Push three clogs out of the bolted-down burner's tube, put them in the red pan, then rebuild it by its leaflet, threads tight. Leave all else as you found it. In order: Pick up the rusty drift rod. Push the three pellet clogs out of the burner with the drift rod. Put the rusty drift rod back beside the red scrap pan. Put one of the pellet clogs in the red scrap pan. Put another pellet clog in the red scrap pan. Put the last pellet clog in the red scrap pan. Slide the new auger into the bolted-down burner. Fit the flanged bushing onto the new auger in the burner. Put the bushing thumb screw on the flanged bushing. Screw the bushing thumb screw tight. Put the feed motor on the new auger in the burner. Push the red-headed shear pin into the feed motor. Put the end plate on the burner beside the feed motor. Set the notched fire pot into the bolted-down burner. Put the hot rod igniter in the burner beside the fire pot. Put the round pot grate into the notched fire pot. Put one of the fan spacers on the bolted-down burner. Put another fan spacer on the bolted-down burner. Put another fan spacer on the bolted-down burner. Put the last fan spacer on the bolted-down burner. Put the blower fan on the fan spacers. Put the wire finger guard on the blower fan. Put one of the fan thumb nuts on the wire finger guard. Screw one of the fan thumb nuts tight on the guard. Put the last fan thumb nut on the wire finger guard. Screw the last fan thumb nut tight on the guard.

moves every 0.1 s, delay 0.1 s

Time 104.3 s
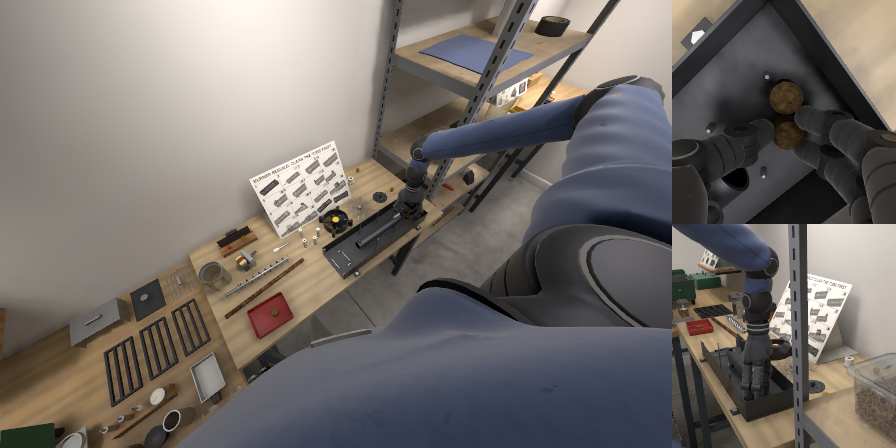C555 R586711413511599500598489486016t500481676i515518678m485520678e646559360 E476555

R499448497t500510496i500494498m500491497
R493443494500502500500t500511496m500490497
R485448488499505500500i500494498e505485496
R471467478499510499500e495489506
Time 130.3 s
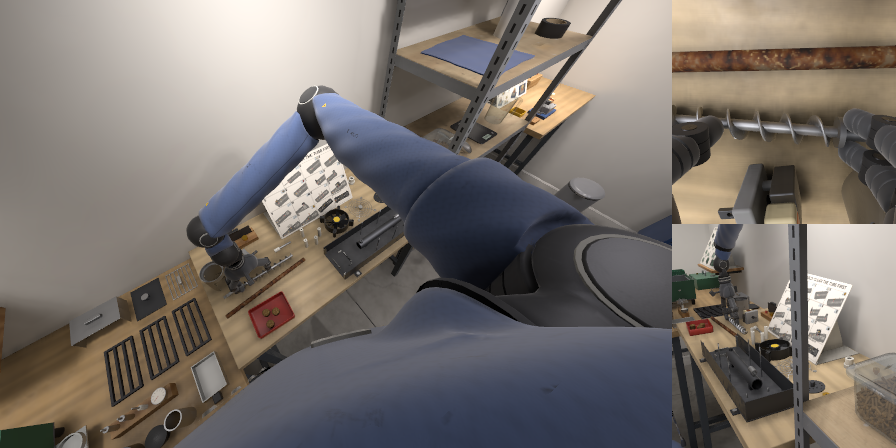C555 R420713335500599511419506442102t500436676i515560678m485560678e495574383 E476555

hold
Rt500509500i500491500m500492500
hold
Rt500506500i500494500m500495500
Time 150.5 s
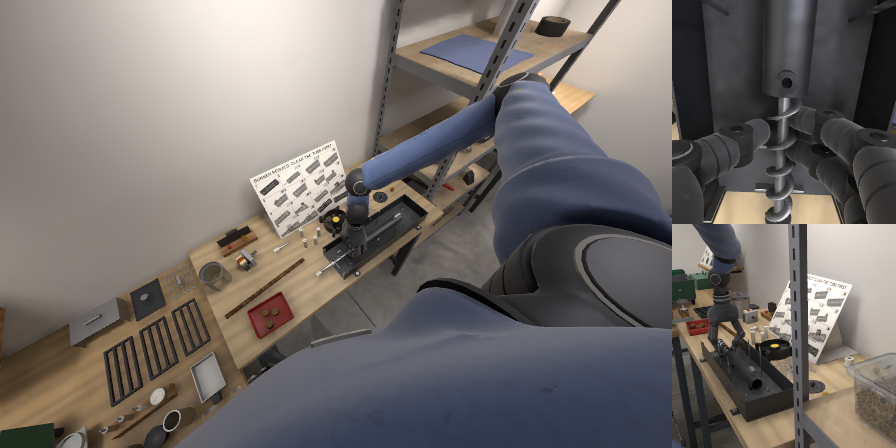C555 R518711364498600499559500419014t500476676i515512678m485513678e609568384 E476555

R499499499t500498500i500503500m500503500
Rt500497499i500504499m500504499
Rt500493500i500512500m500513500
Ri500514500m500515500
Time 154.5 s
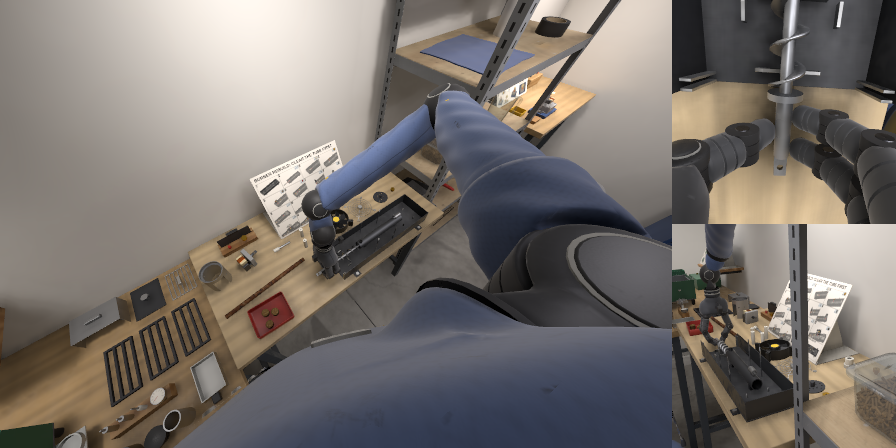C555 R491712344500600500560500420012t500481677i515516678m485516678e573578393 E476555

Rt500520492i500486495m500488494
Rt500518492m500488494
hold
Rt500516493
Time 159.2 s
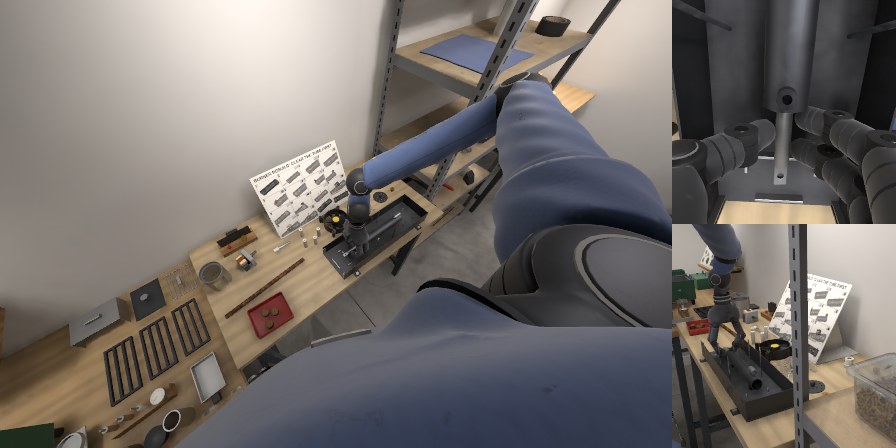C555 R520710366500600501560500420014t500481676i515519678m485517678e610568384 E476555

R498460497e506476499
R499452501t500495500i500505500m500506500e510473497
R501454515t500489501i500510501m500511501e513474494
R504465531e514477493
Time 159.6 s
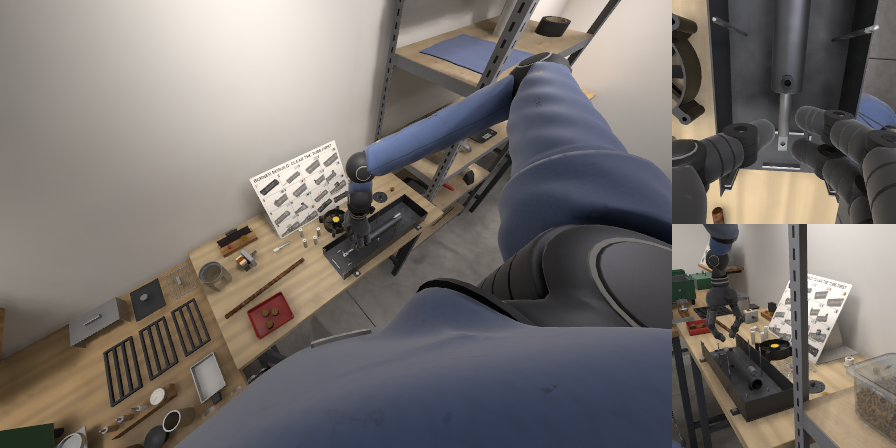C555 R520691368500600501560501420022t500477676i515522678m485521678e614556383 E476555

R506482545500500498500m500508500
R507497553i500503500
R508502556
R509504556501500499500e501496500
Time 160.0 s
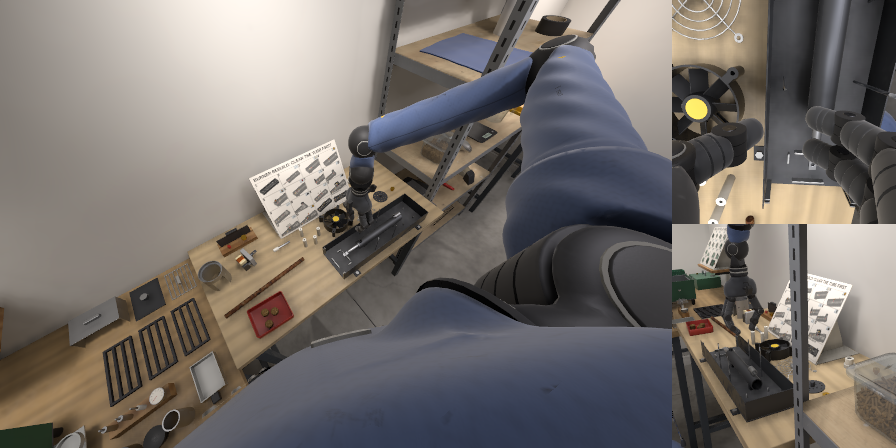C555 R523687390501600500560500420035t500470677i515528678m485529678e617551381 E476555

R509503555
R507502554502500499500
R507503555
R508503555502500499500
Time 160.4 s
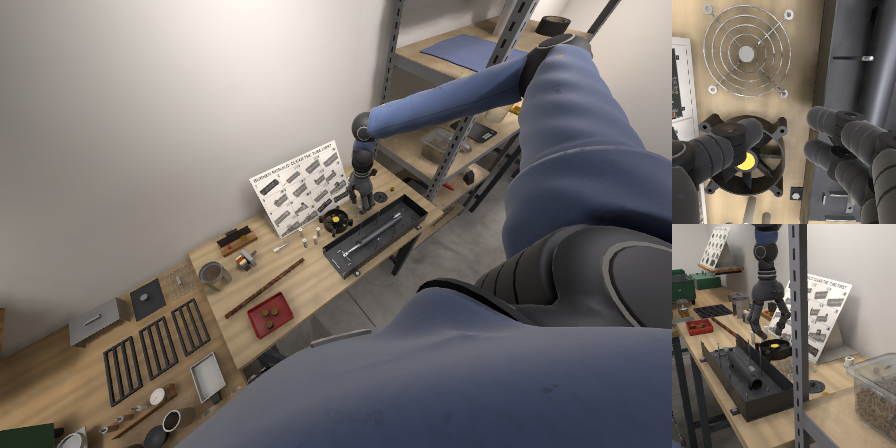C555 R527690414502600501560499420036t500470677i515528678m485529678e614551383 E476555

R508503555e485501508
R508503555502500499500e482501509
R507503554e479502510
R504503552502500499500
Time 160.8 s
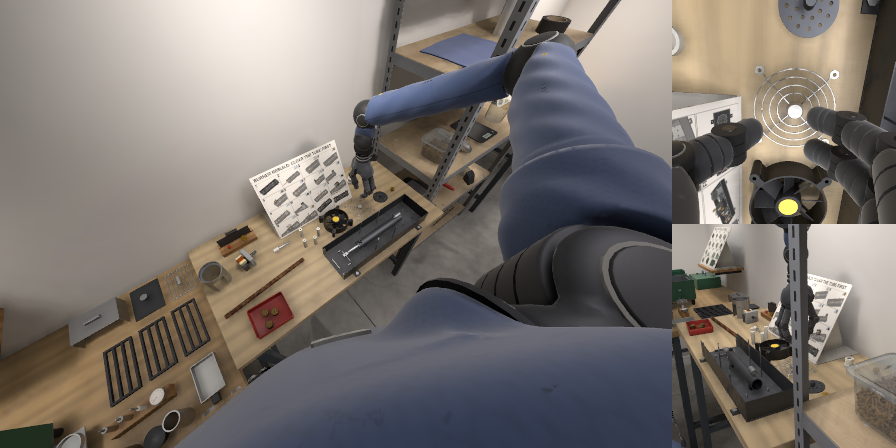C555 R531692438504600502560499420036t500470677i515528678m485529678e607551386 E476555

R497505547503500498500
R490507540
R484506535503500498500
R482506533
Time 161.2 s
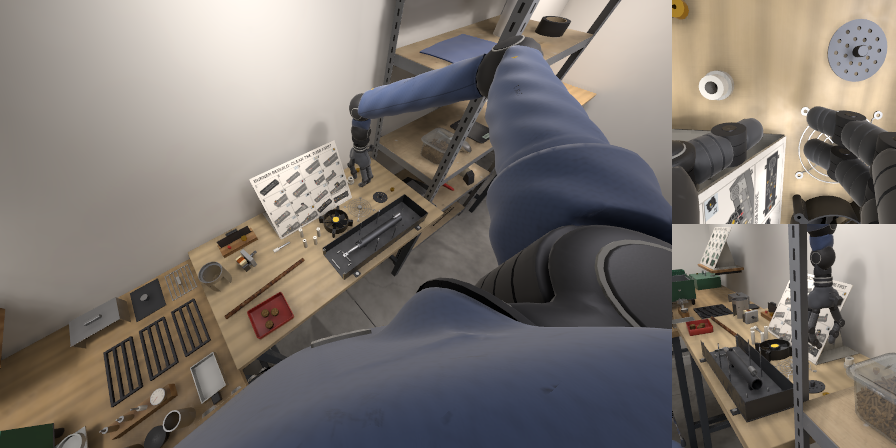C555 R528695457506600503560499420036t500470677i515528678m485529678e593554390 E476555

R482507531502499498500
R483507529502500498500
R485505525503500498500
R488504519
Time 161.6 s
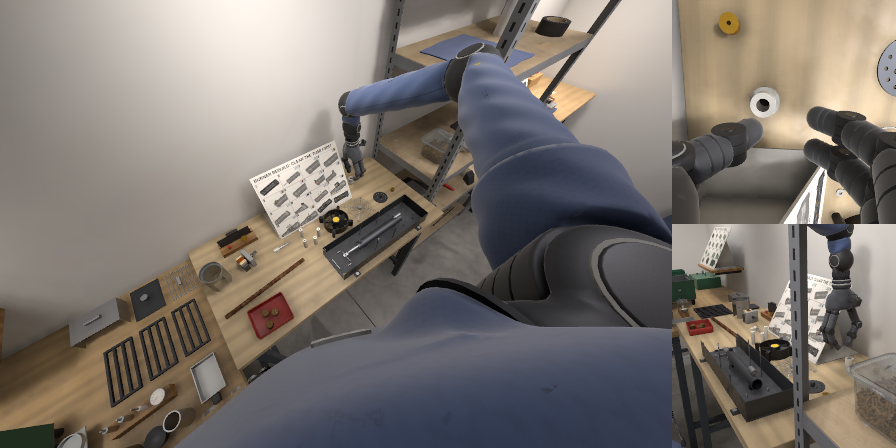C555 R521699470508600505560499420036t500470677i515528678m485529678e578559394 E476555

R493502510
hold
hold
hold
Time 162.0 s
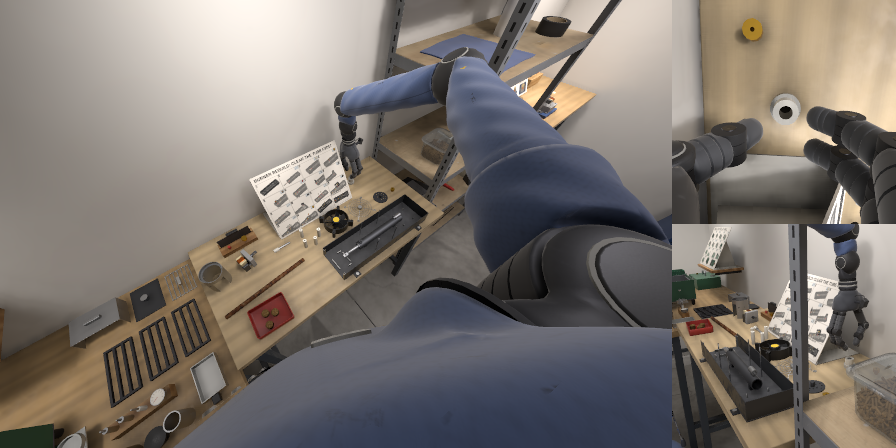C555 R520700473509599506560500420036t500470677i515528678m485529678e575560395 E476555

hold
hold
hold
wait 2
R501506499
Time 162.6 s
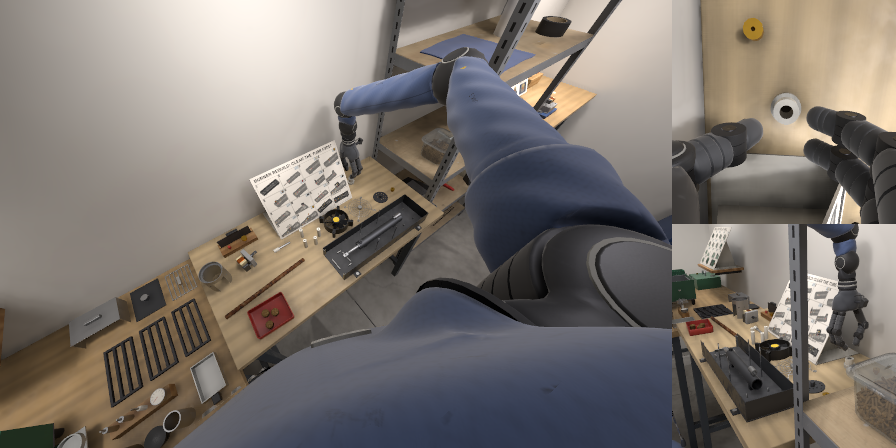C555 R520700473509599506560500420036t500470677i515528678m485529678e575560395 E476555

R501516500
R502522500e487517500
R501522500e485517501
R502519501
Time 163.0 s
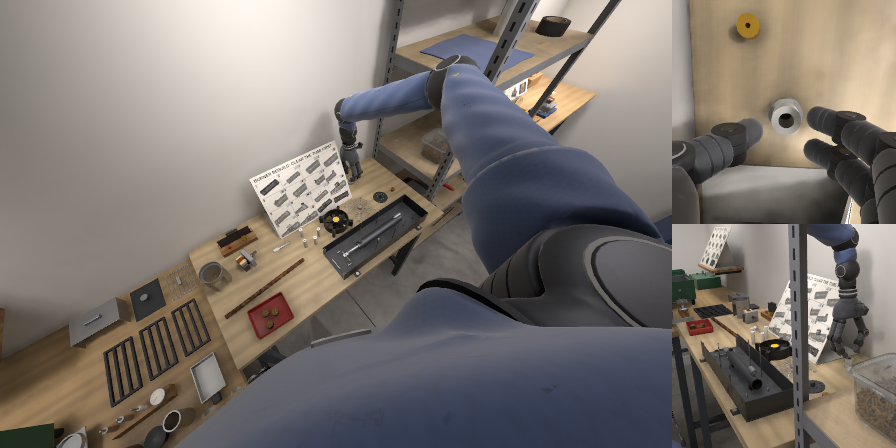C555 R521708474509599506560499420036t500470677i515528678m485529678e571565395 E476555

R501515500
R501508498
hold
hold
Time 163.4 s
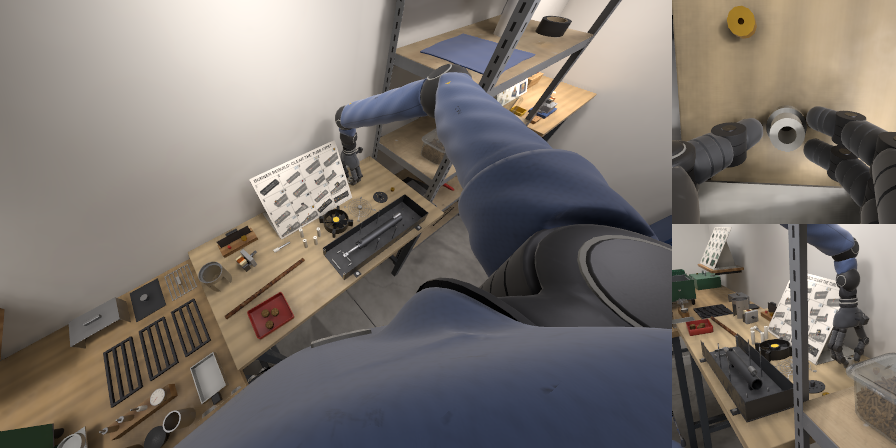C555 R521713474509599506560500420036t500470677i515528678m485529678e570568394 E476555

R499498499
Rt500505500i500496500m500497500
Ri500495500m500496500
Rt500505500i500495500m500496500
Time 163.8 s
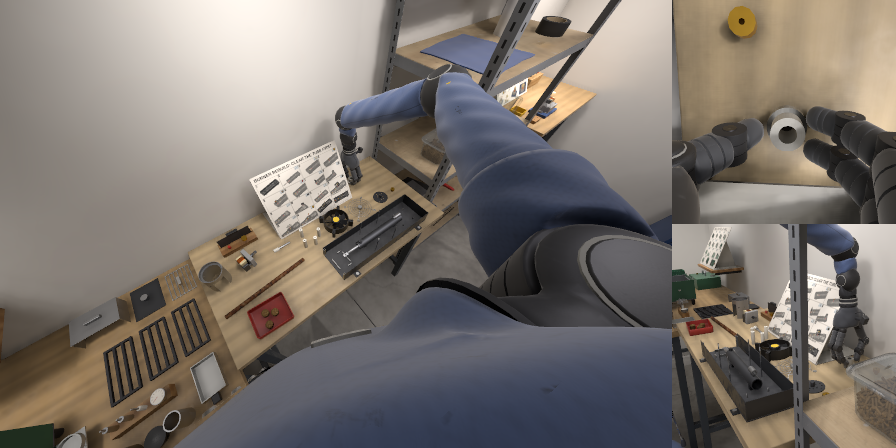C555 R521713474509599506560500420030t500474677i515526678m485527678e570568395 E476555

Rt500505500i500495500m500496500
Rt500505500i500495500m500496500
Rt500505500i500495500m500496500
Rt500505500i500495500m500496500
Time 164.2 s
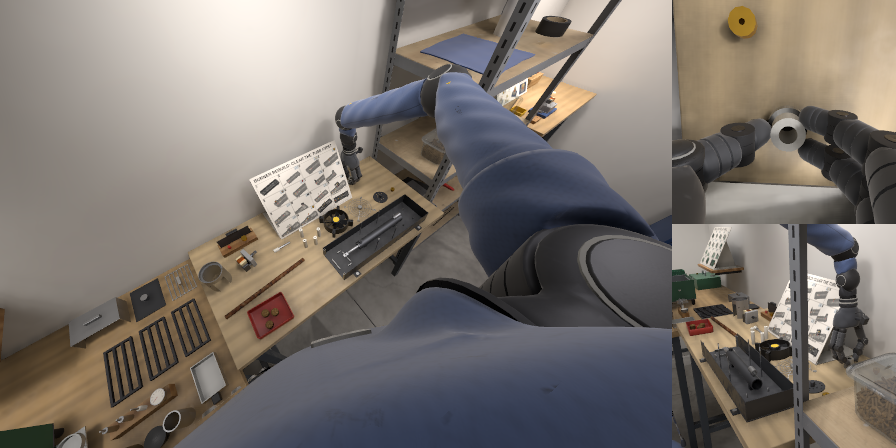C555 R521713474509599506560500420021t500479677i515521678m485522678e570568395 E476555

Rt500500499i500500499m500496501
Rt500502499i500498499m500501500
Rt500505498i500495498m500498499
Rt500509497i500493498m500496498
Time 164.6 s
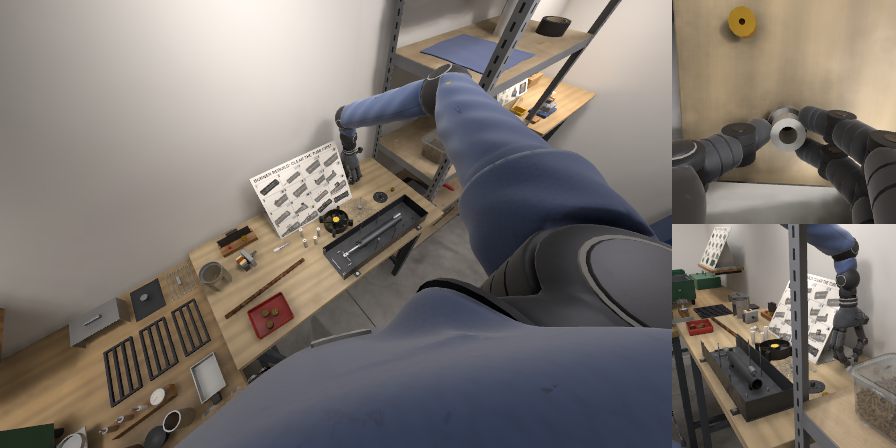C555 R521713474509599506560500420020t500479677i515521678m485522678e570568395 E476555

Rm500495498
Ri500493498
Rm500494498
hold
hold
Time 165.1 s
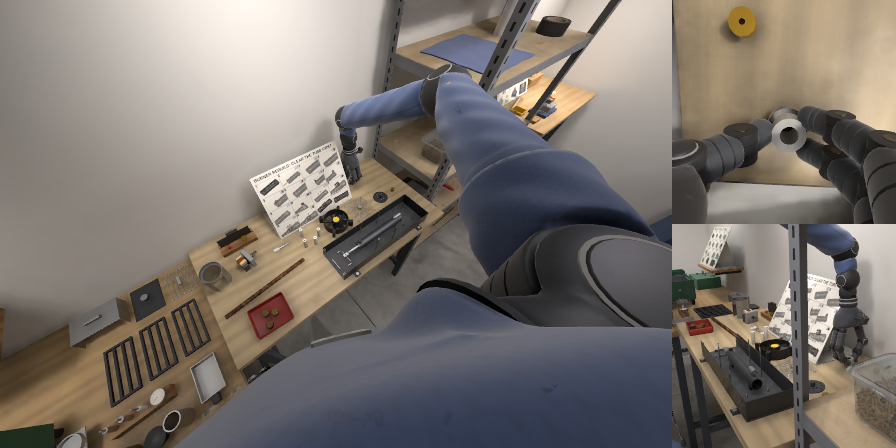C555 R521713474509599506560500420018t500480676i515520678m485522678e570568395 E476555

R500486498t500508498
R500475498500502501500i500492498m500493498
R504474497498510507500
R510482495496519514500t500509497i500491497m500494498
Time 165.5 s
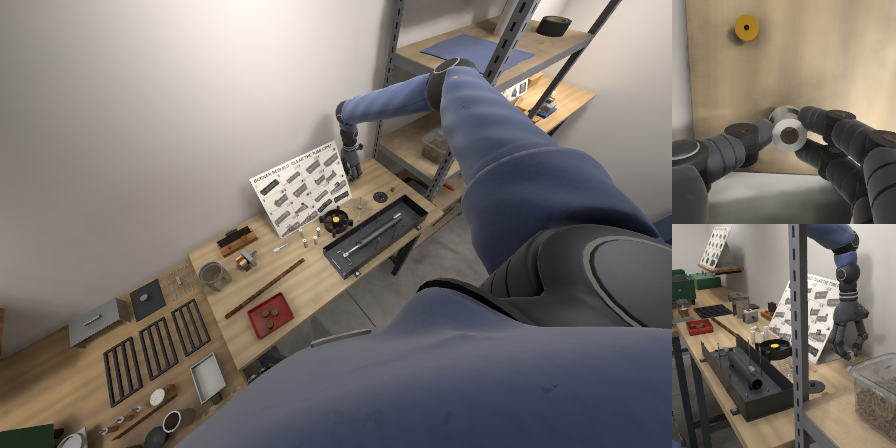C555 R522706474505600505555501417017t500481677i515520678m485520678e576564394 E476555

R514491495495525520500
R515498494495528522500i500491497
R515503493495529523500
R514503492496529524500
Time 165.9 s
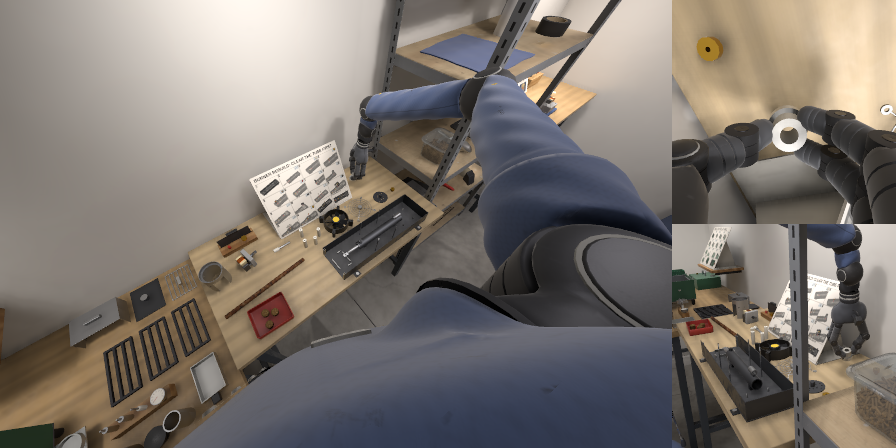C555 R526704472477597502518506402017t500481677i515520678m485520677e600570387 E476555

R514503491499530525500
R514502491502530524500e567526460
R514502491505528523500e561520459
R512502491507527522500e552520461
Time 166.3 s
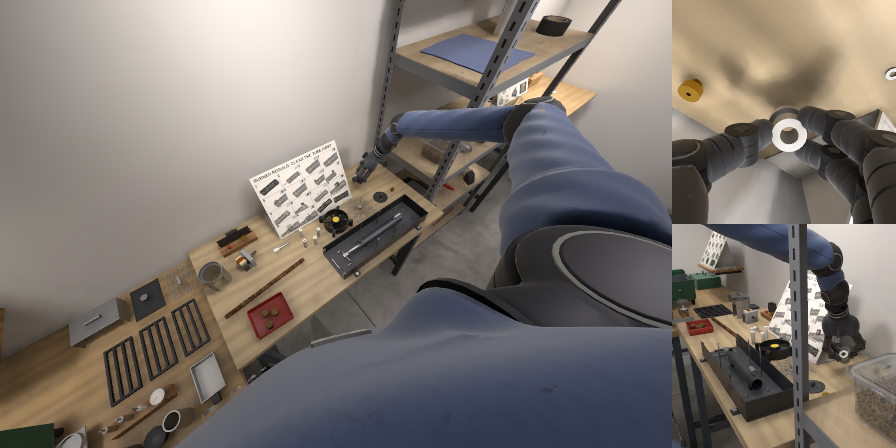C555 R531706469451585519473507404017t500481677i515520678m485520677e627579371 E476555

R511503491508526521500
R510503491510526520500
R510503491511526520500
R511504491512527520500
